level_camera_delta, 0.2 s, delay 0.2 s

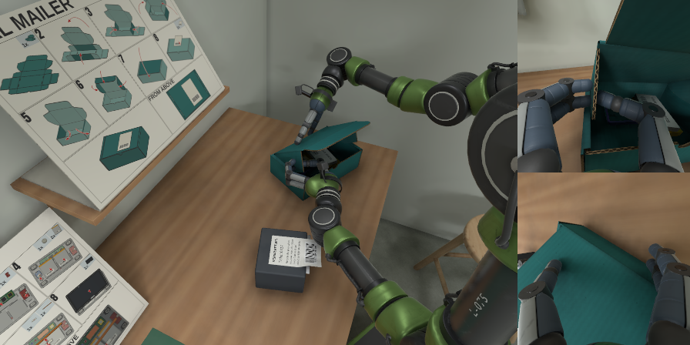R 127 646 823, -39 88 -27, 31 41 86, 125, tips 0 -72 145, 12 70 147, -12 70 147. L 101 639 699, -48 2 88, 88 -2 48, 2, tips 0 -3 124, 12 -22 132, -12 -22 130. Camera 740, -1 70 71, 100 1 0

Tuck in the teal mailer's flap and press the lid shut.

R507502500501501499499t500500500i500500500m500501500 L514499478500500500539t500528504i500485505m500486509
